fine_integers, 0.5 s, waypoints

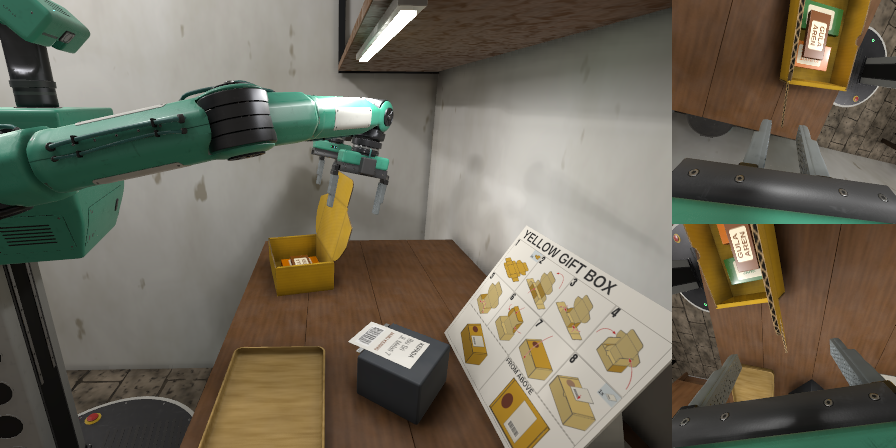R 704 -136 1050, -22 -8 -97, 97 0 -22, 104. L 702 154 1049, -23 -10 -97, -97 3 23, 30. Base. Camera 454 -936 1277, 24 92 -31, 97 -25 0
70404,-13556,105040,-21226,-21514,3273,10412,70194,15400,104931,20357,-20676,-1262,2985,0,0,0

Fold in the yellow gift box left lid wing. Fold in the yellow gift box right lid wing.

69414,-14015,101716,-20810,-21770,3302,3868,69213,14976,101654,20262,-20760,-1285,2385,-3,9,-1
